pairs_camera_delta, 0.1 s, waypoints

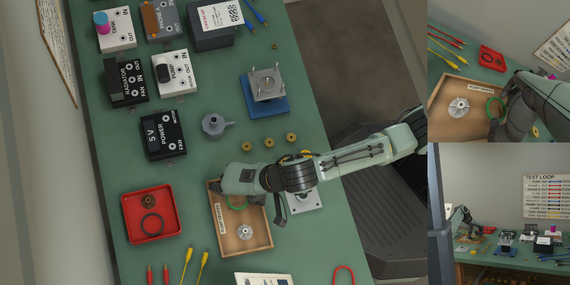R 60 137 1623, 0 35 94, -96 -26 9, 34, tips 20 19 135, 21 93 136, 8 52 90, -13 48 80. Base. Camera 1591, 1 -35 -94

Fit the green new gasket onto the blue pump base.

position x=+0 y=+2 z=+5 rotation rx=+0.0 ry=-0.2 rz=+0.0 grip=+1 thumb thumb_x=+0 thumb_y=+1 thumb_z=-1 index index_x=+0 index_y=+0 index_z=-1 middle middle_x=+0 middle_y=+0 middle_z=-1 ring ring_x=+0 ring_y=+0 ring_z=-1 | base forward=+1 left=+0 turn_left=+0.0
